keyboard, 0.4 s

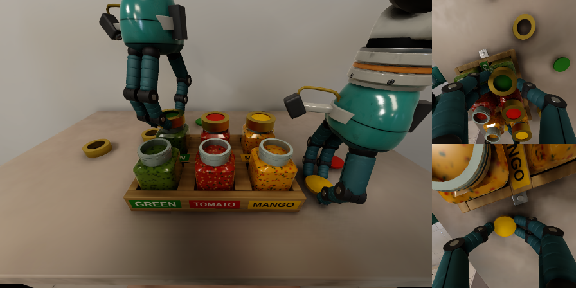R 164 178 151, 1 100 1, 29 -1 96, 33, tips 0 -25 145, 12 25 146, -12 25 146. L -78 97 234, 0 100 -2, 36 2 93, 40, tips 0 28 145, 12 -29 147, -12 -29 146. Base. Head 0 35. Camera 195, 0 57 82, 100 0 0

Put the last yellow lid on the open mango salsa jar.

R> x15 thumb 0 -1 0 middle 0 1 -1 L> d1 e49 x14
